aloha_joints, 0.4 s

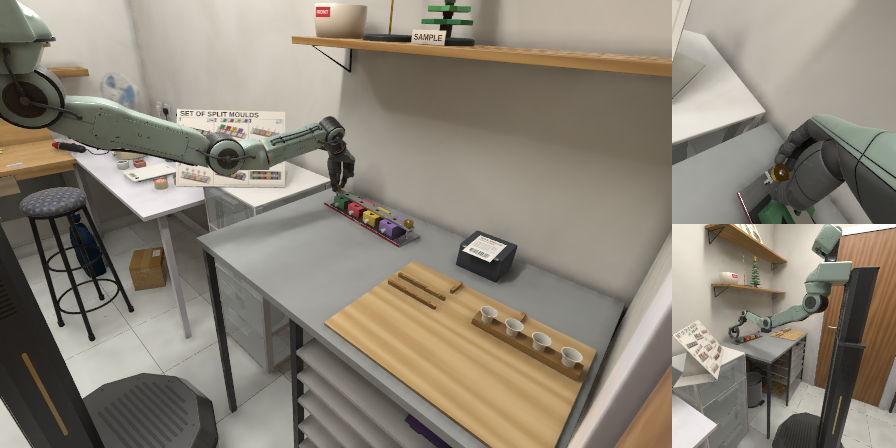R joints 23 60 41 22 -71 -38, 848 -236 74, 0 0 -100, 98 22 0, 25, tips 19 34 149, 31 77 150, 8 78 150, -13 48 80. Torso joints 594. Base. Camera -188 -947 594, 72 50 -48, 58 -81 3
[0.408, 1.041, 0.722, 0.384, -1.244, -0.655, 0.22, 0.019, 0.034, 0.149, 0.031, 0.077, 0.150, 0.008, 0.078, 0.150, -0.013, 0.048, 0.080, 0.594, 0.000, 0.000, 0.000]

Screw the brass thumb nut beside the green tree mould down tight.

[0.349, 0.929, 0.950, 0.114, -1.245, -0.184, 0.05, 0.021, 0.050, 0.144, 0.029, 0.067, 0.148, 0.008, 0.070, 0.147, -0.013, 0.048, 0.077, 0.594, 0.000, 0.000, 0.000]
